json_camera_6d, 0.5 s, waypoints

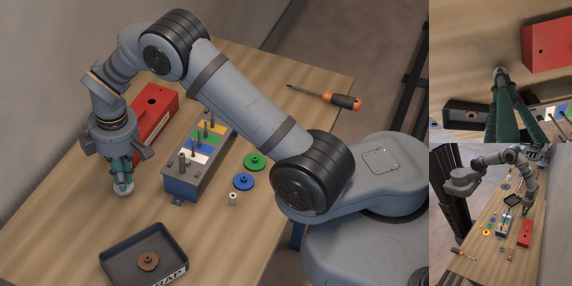R -205 86 1307, -1 67 74, -8 -74 67, 11. Base. Camera 1059, 0 -67 -74
{"arm": {"position": [-0.205, 0.086, 1.307], "rotation": [-0.997, 0.055, -0.059, -0.080, -0.739, 0.668], "gripper": 0.011}, "base": [0.000, 0.000, 0.000]}

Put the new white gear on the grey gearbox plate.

{"arm": {"position": [-0.071, -0.031, 1.229], "rotation": [-0.997, 0.055, -0.059, -0.080, -0.739, 0.669], "gripper": 0.006}, "base": [0.000, 0.000, 0.000]}
